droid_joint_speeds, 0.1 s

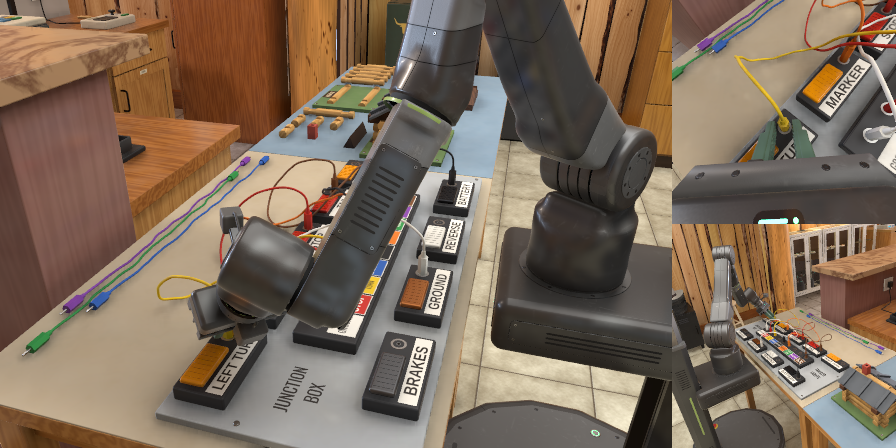R joints -56 53 90 -49 57 135, 498 314 57, 46 -45 -76, -70 -71 0, 21. Torso joints 369. Base. Camera 181 868 532, 26 -85 -46, -95 -30 0

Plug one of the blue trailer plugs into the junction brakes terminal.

[-0.10, -0.25, -0.04, 0.18, 0.24, -0.20, 0.81, 0.000, 0.000, 0.000, 0.00]
